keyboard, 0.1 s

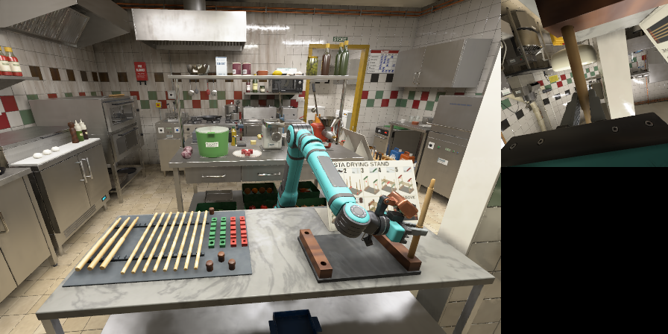R 535 429 605, 99 16 1, -1 0 100, 17. Base. Camera 589, 0 34 94, 100 0 0

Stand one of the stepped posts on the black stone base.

> f1 x7
